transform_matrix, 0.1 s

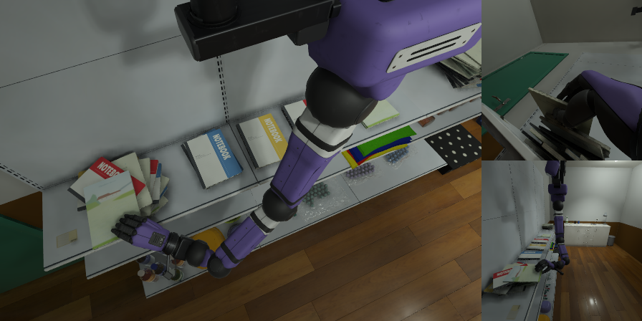R 543 -95 83, 71 -68 -18, 21 -3 98, 13, tips 15 34 122, 21 65 123, 4 60 123, -13 58 120, -27 62 108. Base. Camera 262 230 815, -15 -47 -87, -92 38 -5
matrix: 0.667 0.215 0.713 0.543 0.734 -0.026 -0.679 -0.095 -0.127 0.976 -0.175 0.083; gripper: 0.013; thumb: 0.015 0.034 0.122; index: 0.021 0.065 0.123; middle: 0.004 0.060 0.123; ring: -0.013 0.058 0.120; little: -0.027 0.062 0.108
base: 0.000 0.000 0.000

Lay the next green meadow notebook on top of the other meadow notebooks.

gripper: 0.006; thumb: 0.015 0.038 0.122; index: 0.021 0.063 0.123; middle: 0.004 0.055 0.123; ring: -0.013 0.052 0.120; little: -0.027 0.057 0.108
